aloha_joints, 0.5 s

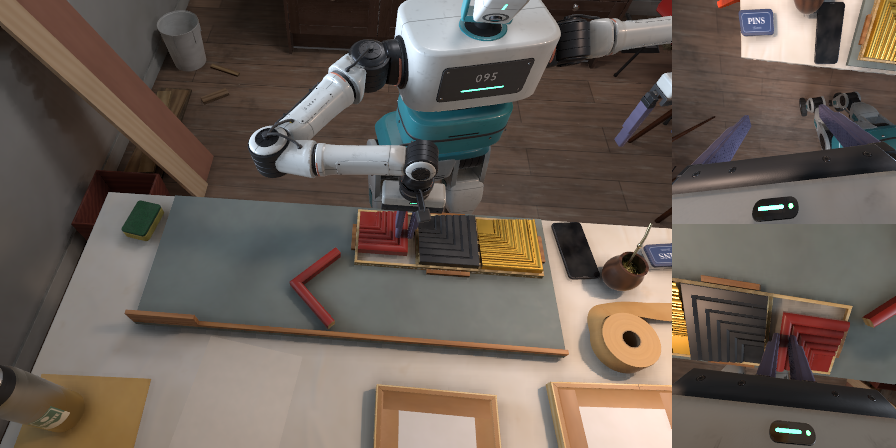R joints 82 54 -77 127 -90 98 -93, 358 -203 57, 1 0 -100, -25 -97 0, 17. L joints 137 83 -102 124 116 -115 46, 292 365 212, 0 0 -100, 0 -100 0, 128. Torso joints 370. Base. Camera 871 -448 975, -52 8 -85, 17 99 -1
[2.394, 1.442, -1.776, 2.158, 2.025, -2.010, 0.809, 1.00, 1.437, 0.939, -1.340, 2.214, -1.571, 1.717, -1.625, 0.13, 0.370, 0.000, 0.000, 0.000]

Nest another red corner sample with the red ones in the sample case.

[2.394, 1.441, -1.775, 2.158, 2.025, -2.010, 0.809, 1.00, 1.436, 0.940, -1.339, 2.210, -1.563, 1.718, -1.629, 0.24, 0.370, 0.000, 0.000, 0.000]
